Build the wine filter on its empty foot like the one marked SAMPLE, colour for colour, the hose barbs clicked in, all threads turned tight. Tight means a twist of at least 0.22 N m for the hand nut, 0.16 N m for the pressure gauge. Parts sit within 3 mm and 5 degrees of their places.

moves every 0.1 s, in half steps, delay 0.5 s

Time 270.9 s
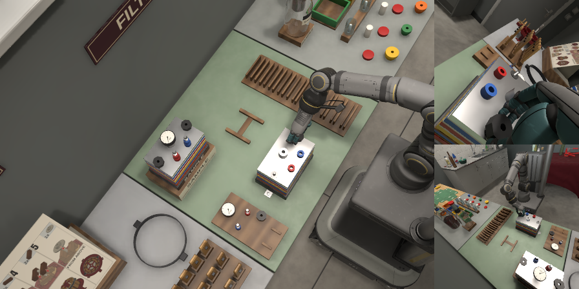C567 R535820389499600500435500424029t513518605i518560606m504559605e615750376

R500500500500584500500
R500500500500614500500
R500500500500626500500
R501500502500628500500
R499500503500628500500
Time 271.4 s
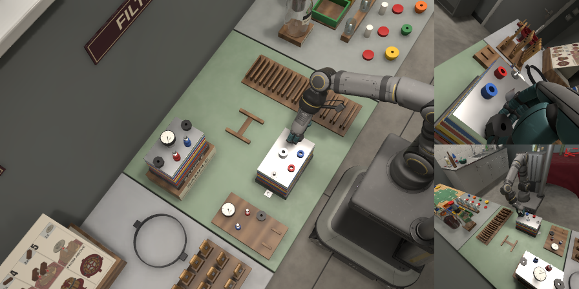C567 R535820389499600500433500426025t513521604i518558605m503558605e615750376

R499500503501626502500
R499500503501626502500
R499498503501628502500
R500502504500626500500
R500502504502596499500e453528426
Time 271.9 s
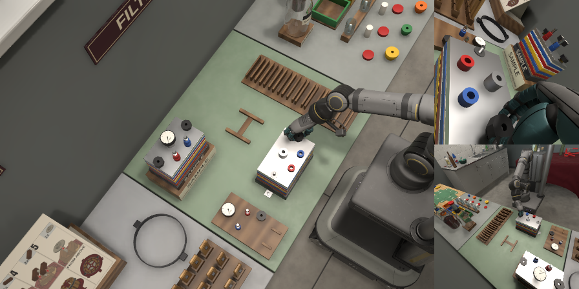C567 R535820389501600500400501493024t510521604i517558605m503558605e627749364

R502502506502558499500t508528489m501489496
hold
hold
Rt509529489
hold
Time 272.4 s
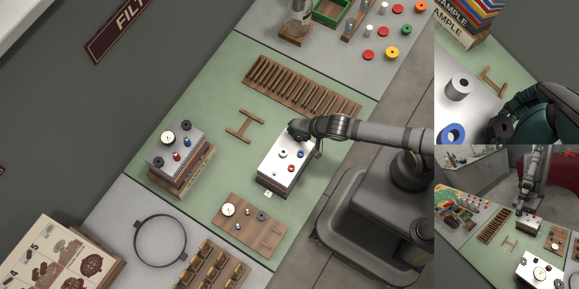C567 R534820389500600500430500571024t509521604i518558605m503558605e626752346

R502500503499516498500e492502498
R502500503499546498500t510529489e472506494
R502500503500578500500
R502500503500598500500
R502500503500590500500
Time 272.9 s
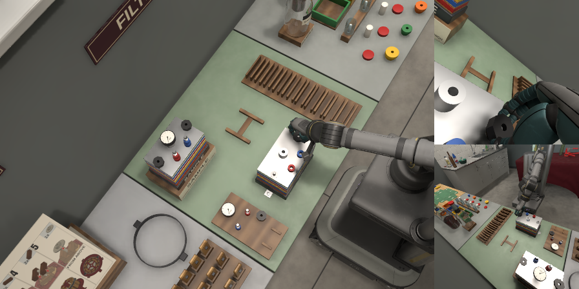C567 R534820389500600501443500582024t509521604i518557605m503557605e622755341

R502502503500562500500
hold
Rt512530488
hold
hold
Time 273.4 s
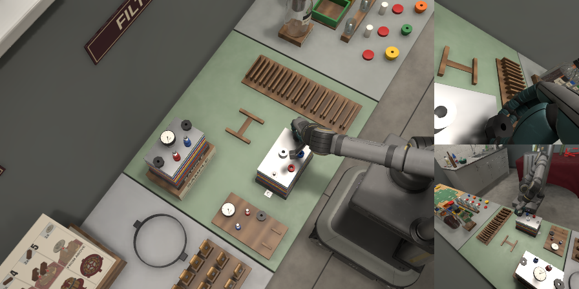C567 R534820389500600500479500598024t509521604i518557605m503557605e616757338

R499500503500524500500
R500500504500546500500
R500500504500566500500
R500500504498570501500t514530488i499480492
R500500504498552501500
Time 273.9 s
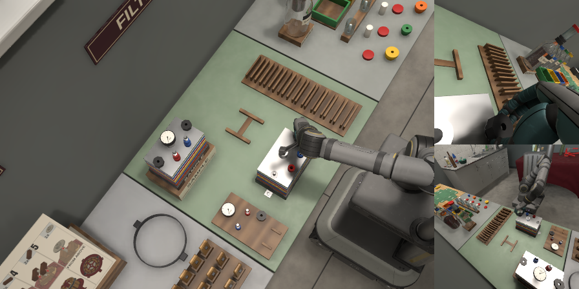C567 R534820389500600500498500600023t509521604i518557605m503557605e610761334

hold
R499500503499512498500
Rt516530487
hold
R499500503500502500500t517531487i496480492
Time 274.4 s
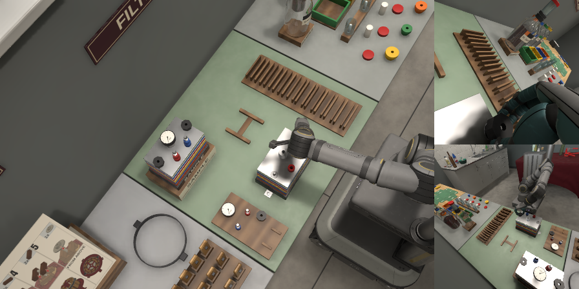C567 R534820389500600500530500595023t508521604i519556605m503557605e602766332

R499500503501514502500
R499500503501538502500
R500500504500558500500t518531487i498480493
R500500504500572500500
R500500504500564500500
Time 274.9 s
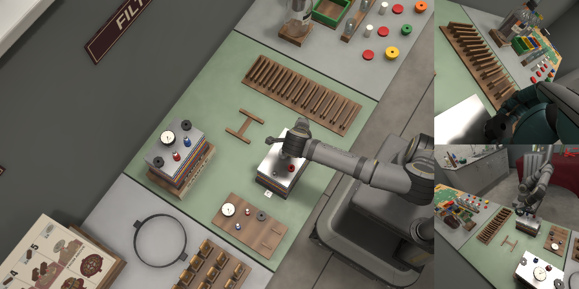C567 R535820389501600500538500593023t508521604i521556605m503556605e598768332

hold
R500500504498522501500
Rt519531487i497479492
hold
hold
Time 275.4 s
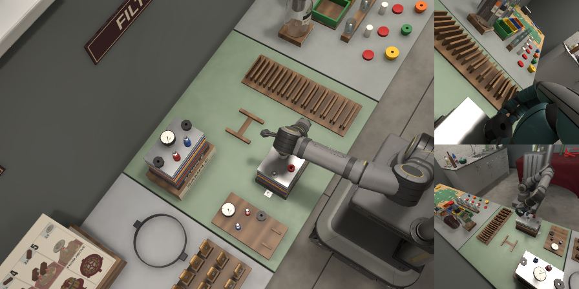C567 R535820389500600500563500578023t508521604i520556605m503556605e592771332

R499498506t511516496i497489497m500495499
R499496506t499500500i499500500m500500501
Rt500499500i500501500m500501500
R499494503t501499500i500502500m500502500
R499484503500500500500t502499500i500502500m500502499
R495470503500494500500t502498500i500503500m500503500
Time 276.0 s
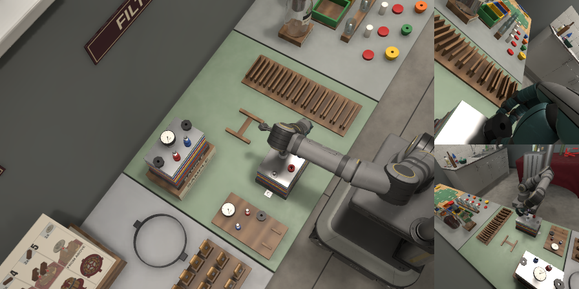C567 R535820389500600500572500569023t508521604i521556605m503556605e588774334

R482460509500478500500t504492500i499508500m500508500e507482515
R466456514500454500500t506492500i498507500
R441464516500424500500t504495500
R420474515500398500500t502499500i498502500
R402486503500380500500t501501500
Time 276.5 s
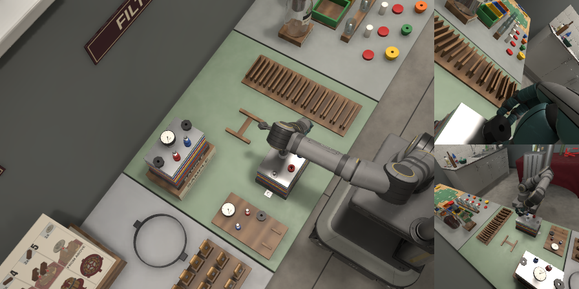C567 R534819389500600500573500569029t507517604i521559605m503559605e587774334

R395494488500372500500
R393502466500370500500
R396508447501368502500e530462528
R404514426499368503500e530460536
R413518411499368503500e528460544
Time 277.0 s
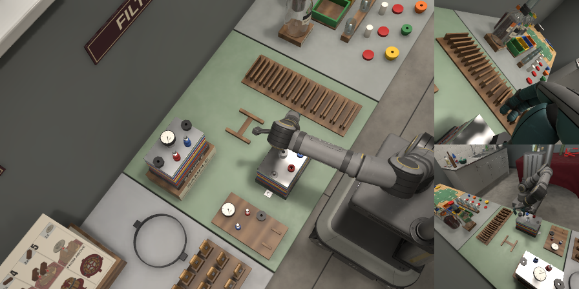C567 R525812391500600500538500593043t512511604i518566605m503567605e590770337

R427524392499368503500e525464548
R443528380499368503500e520470547
R464534369498368501500e515478535
R485538363498368501500e509486525
R505546362498370501500e503492517
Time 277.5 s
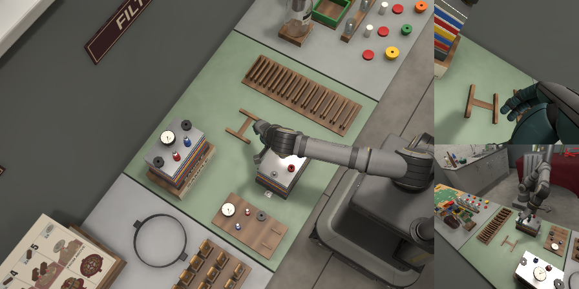C567 R504813383501600500451501587042t512511604i518566605m503567605e594764341

R522552366497372502500e499498510
R535558376497382502500e494502502
R542562391497394502500e489508493
R538564417497422502500e488512484
R530562443498448501500e487516480
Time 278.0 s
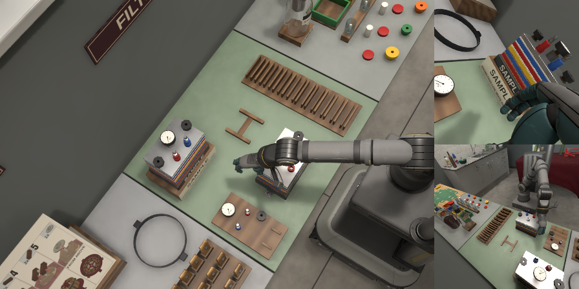C567 R496820358502600501401501515042t512511604i518566605m503567605e598758349

R519552469e489516479
R510536486e491512482
R505520497e495508489
hold
hold
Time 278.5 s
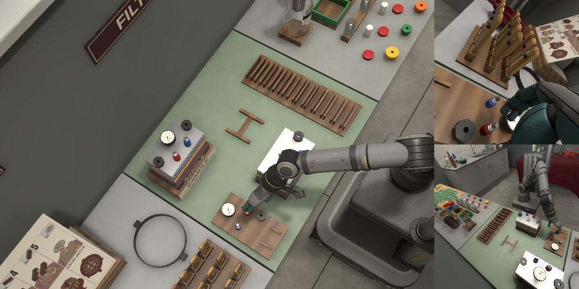C567 R502832335500600501416500445042t512511604i518566605m503567605e597759349

hold
R499514503497500499500e493506493
R499526503497498499500e488514484
R499540503e482520476
R499544503e483524473
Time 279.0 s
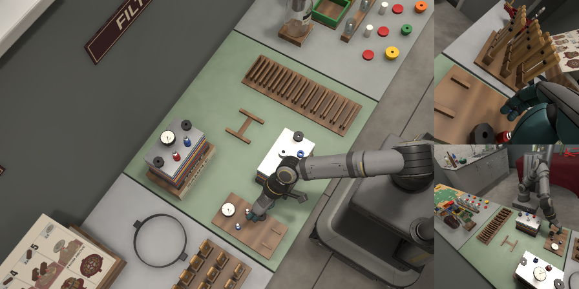C567 R504838333500600501421500439042t512511604i518566605m503567605e595761345

R499542503e485522476
R501534502e487520480
R501522502
hold
hold
hold
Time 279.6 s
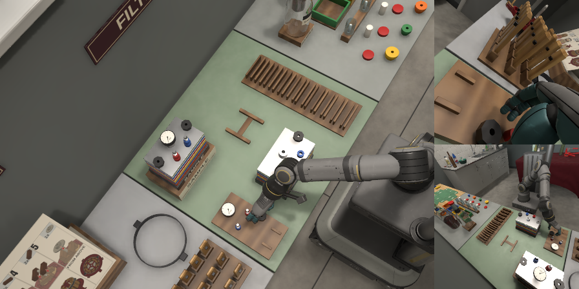C567 R504843333500600500421500439042t512511604i518566605m503567605e593764342

hold
R499500503t500505501i500495500m500495500
R499502503e499506491
Rt500505500i500495500m500495500
Rt500505500i500494500m500495500
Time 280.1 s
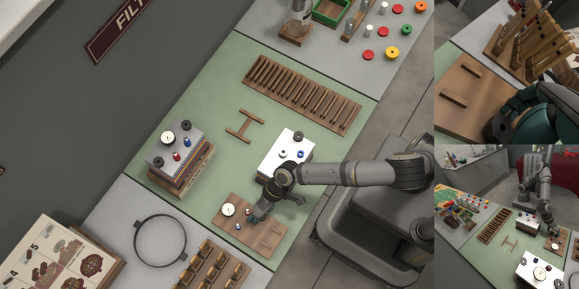C567 R504848333500600500421500439042t512511604i518566605m503567605e592766340

Rt500505500i500494500m500495500
Rt500504500i500494500m500495500
Rt500499500i500499500m500495500
Rt501507498i499495498m500498499
Rt502518496i499489497m501496498
R501498502t503528491i499484495m501494497
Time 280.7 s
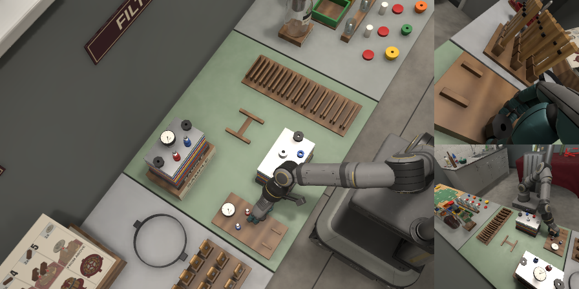C567 R504848333500600500421500439030t512517605i518559606m503560605e592767339

R502486503500498500500t503529490i499482494m501492497e504502495
R503470505500494500500i499481494m500491497
R508436516500482500500
R515404531498468501500
R525376551498450501500i500480493
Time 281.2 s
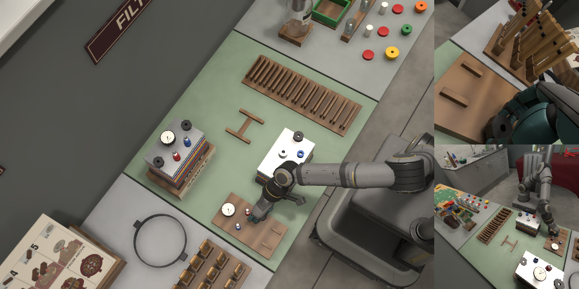C567 R504848333500600500421500439026t513518604i518557605m503557605e592767339

R534362569499436498500
R544364588499426498500
R548376602502422499500
R544406603500430500500
R534436592500444500500
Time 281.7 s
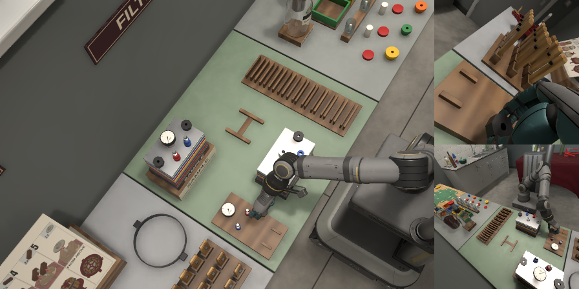C567 R505838335500600500428499430025t513520604i517558606m503557605e593765340

R520470565499464498500
R511492540
hold
hold
hold
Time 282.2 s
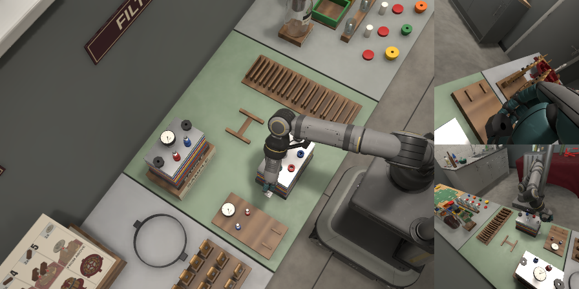C567 R513814352500600500469500405024t512520604i519558606m503557605e592761351

R499500503
hold
hold
R499510503500508500500
R497520502500514500500
R497526502500516500500
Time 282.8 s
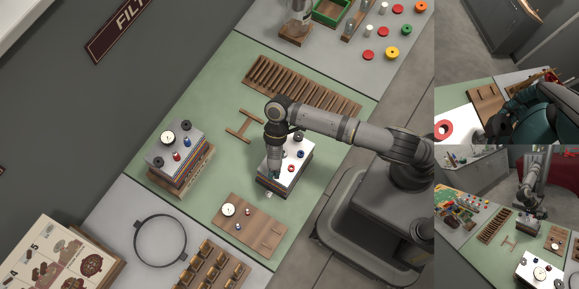C567 R515812359500600499480500402024t512520604i519558606m503557605e588762355

R498524501500512500500
R501520502
R501514502
hold
hold
hold
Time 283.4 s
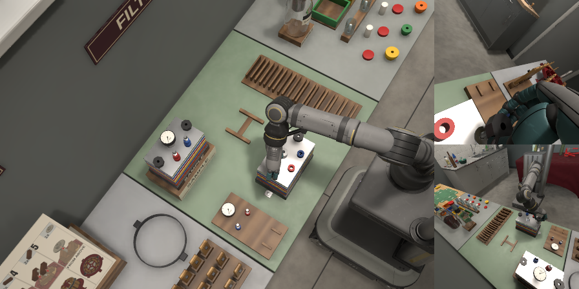C567 R514815359501600499474500404024t512520604i519558606m503557605e589762355

hold
R501508502
R501514502500506500500
R499514503501544502500
R499506503503586501500e574458489
R499502503503620501500
R499502503500628500500
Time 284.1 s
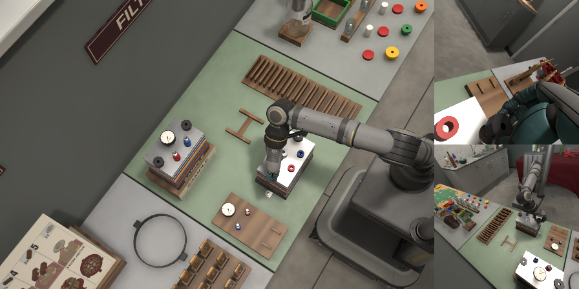C567 R514818359501600500472500404024t512520604i519558606m503557605e589762354

R499502503498598501500
hold
hold
hold
hold
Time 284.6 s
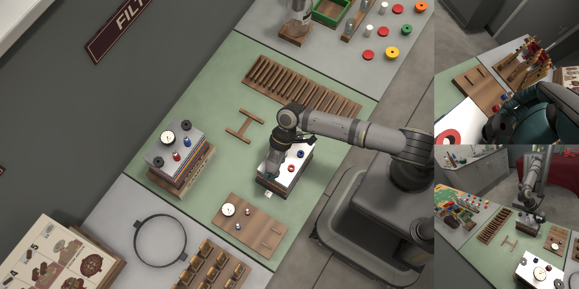C567 R514819359500600501440501420024t512520604i519557605m503556605e598757352

Rt506527491
R496502500t503514497i498490497m500496499
R489500498t499500500i500499500m500499500
R485498484t499499500i500501500m500501500
R486500466t499500499i501502500m500503500
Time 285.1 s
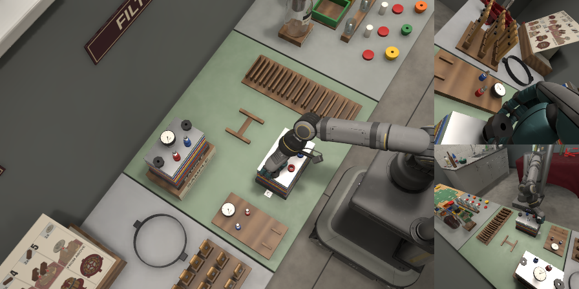C567 R514819359500600500412500452024t511520604i519557605m503556605e608754351

R481500455t500502499i500504500m500504500
R470500453t501504499i500504500m500504500
R456500468t503504500i500508500m500508500
R445500495t502508500i499507500m500508500
R451500524t498510500
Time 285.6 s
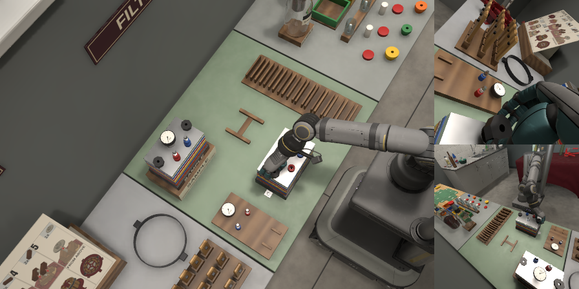C567 R513819359500600500412500452028t512515605i519557605m503555605e607754350

R469500548t495509500
R496502557t492505499m501501500
R523502554500498500500t491499500
R543502534t492494500
R552502507t496490501
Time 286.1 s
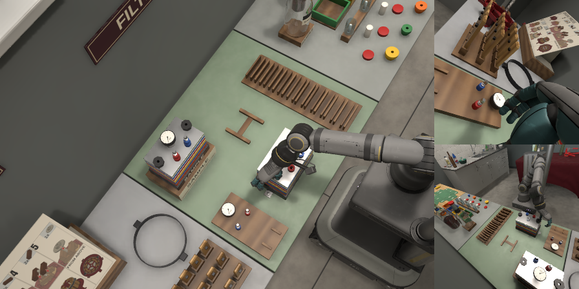C567 R508819351500600500412500452045t518507604i519565605m503564605e603757346

R548502479t500489501
R532502456t503489501
R506500449t507493501
R479500452t510498501
R459500469t510504501
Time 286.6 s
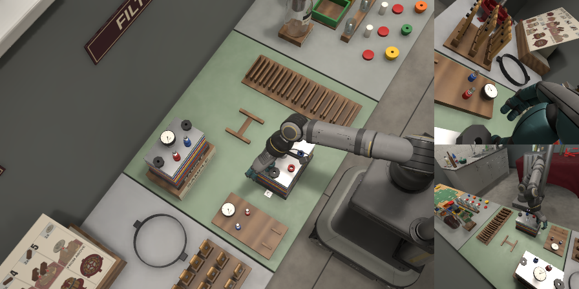C567 R506819360500600500412500453032t509522603i518567605m504567605e600758348

R446500494t507509501
R452500521t502512500
R469502545t497513500
R496502557t494509500
R523502554t492502500
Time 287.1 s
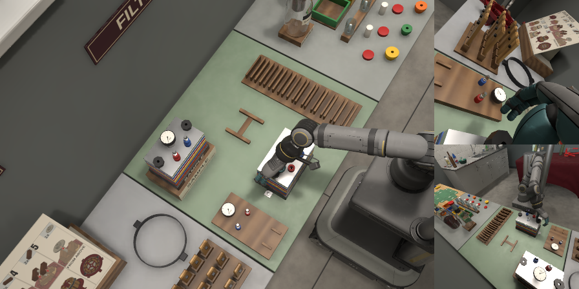C567 R511819354500600500412500452052t509502604i518567605m504567605e606755348

R542502537t489495501
R554504511t489487502
R549504481t494482502
R534504457t500482502
R507502448t506487501
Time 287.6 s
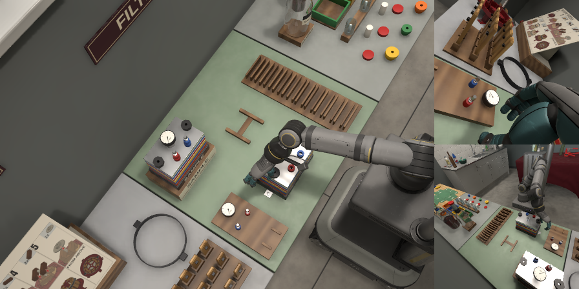C567 R504819355500600500412500453033t522521603i518567605m504567605e598759346

R479500452t510494501
R459500469t510501501
R449500494t509508501
R453502520t503512500
R469502545t497515500
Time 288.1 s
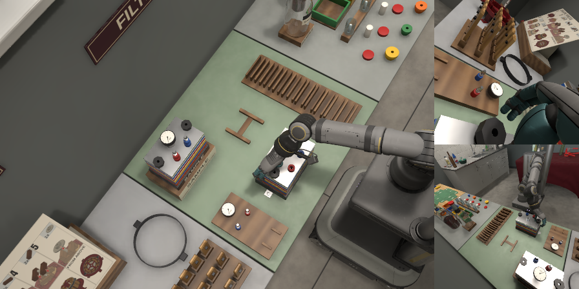C567 R511820358500600500412500453043t502510603i518567605m504567605e605755349

R491502557t494513500
R519502557t490506500
R542504540t488497501
R553504514t487488502
R551506494t489481503
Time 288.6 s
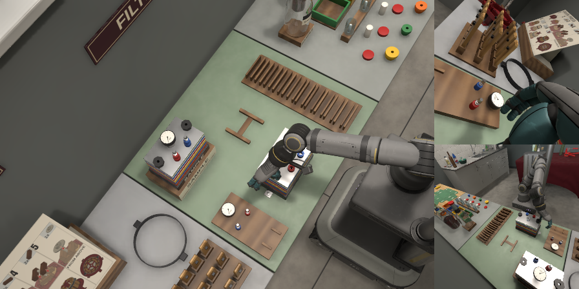C567 R506820352501600500412501453052t523502604i518567605m504567605e601758345

R536506486t496477503
Rt503481502
Rt507489501
R502498499t507499501
Rt505505500
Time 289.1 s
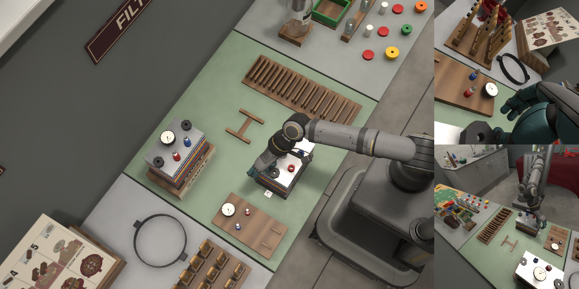C567 R508819360500600500412500453024t510530601i518567605m504567605e601757348

Rt503507500
Rt502505500
Rt501504500
R499500503t501504500
R499500498t502504500
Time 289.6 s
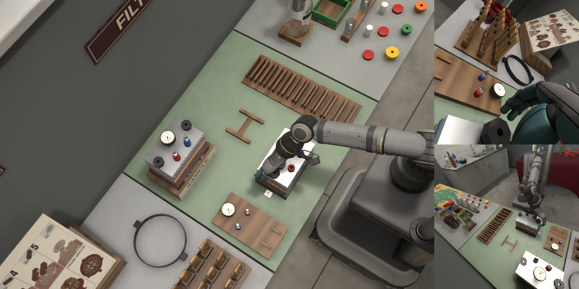C567 R512820358500600500412500452049t509505604i518567605m504567605e606755349

R498500482t502505500
R495498465
R482498457t502506500
R464500461t502509499
R450500484t501511499
R447500510t498511499
R462500538t496508499
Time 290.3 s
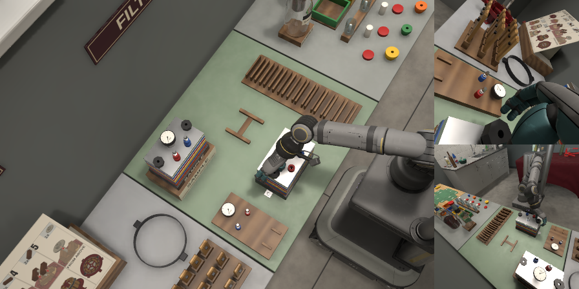C567 R512820357500600500412500452046t512508605i518567605m504567605e606755349

R482502554t494504500
R511502555t494499500
R533502545t494495501
R548502519t496491501
R553502497t498489501e554470522
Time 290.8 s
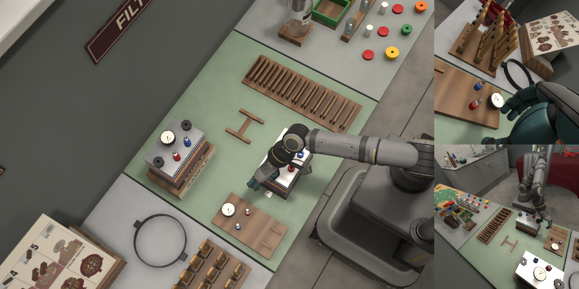C567 R505820352500600500412501452037t518517604i518567605m504567605e601758345

R549500491t501488501
R540500496500492500500t504490501
R526500500499456498500t507494501
R514500503499414498500t505499500
R503500505500380500500t502503500
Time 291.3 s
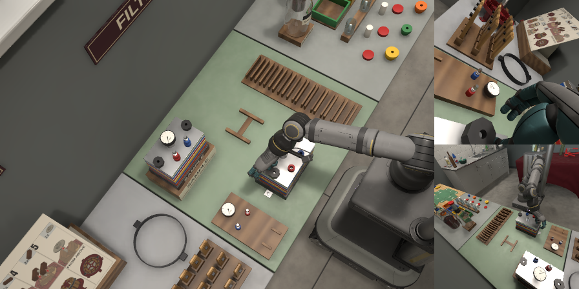C567 R508820360500600500412500452034t508520603i518567605m504567605e600757348

R500500504498372501500
R502500503497404499500
R502500503497444499500
hold
hold
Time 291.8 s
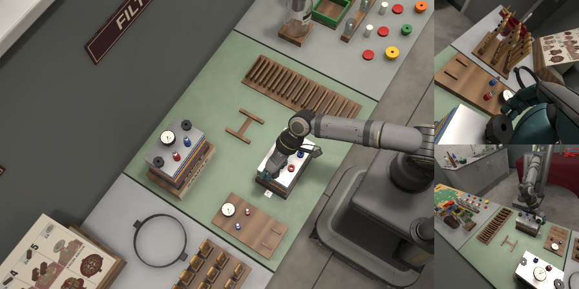C567 R514820359501600501428501431045t512509604i518567605m504567605e604755352

hold
hold
hold
Re494510483
Re488518470
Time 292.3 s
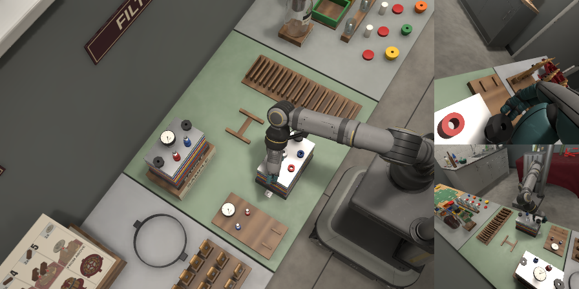C567 R514820359500600500472500404043t513511604i518567605m504567605e590762354

Re483526459
R501498502500494500500t500505500i500495500m500496500e479526466
R501496502500478500500e474526485
R501496502500472500500t500505500i500495500m500496500
R499498503500476500500t500504500i500495500m500496500
R501502502t500504500i500495500m500496500
R501502502t500504500i500495500m500496500
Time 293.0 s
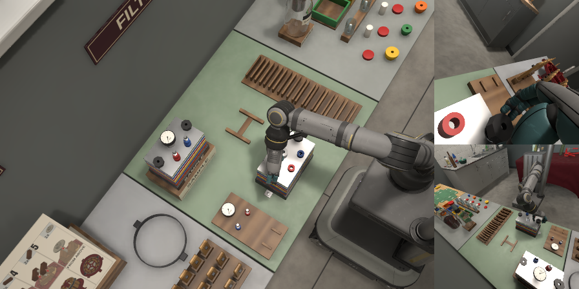C567 R514820359500600500472500404043t513511604i518567605m504567605e588764351

Rt500504500i499500500m500496500
Rt500504499i500496499m500499500
Rt501515496i499489497m500496499
Rt502526491i499481494m500492497
R501500502500518500500t503529489i499479493m500490497
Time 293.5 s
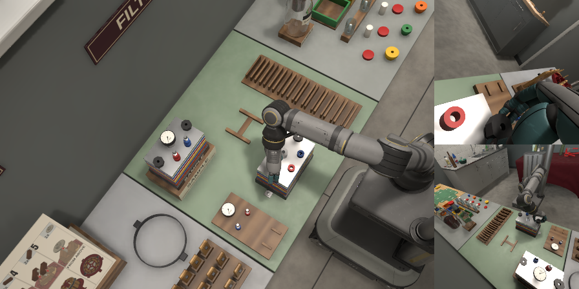C567 R514820359500600500485500401030t513518605i518560606m504561605e584768349

R501500502500556500500t503529489i500478493m500490497
R500500500500592500500
R500500500500616500500
R500500500500626500500t506529489e591474438
R499500503500628500500
R499500503500630500500e574520404
R499500503501630502500t509529489
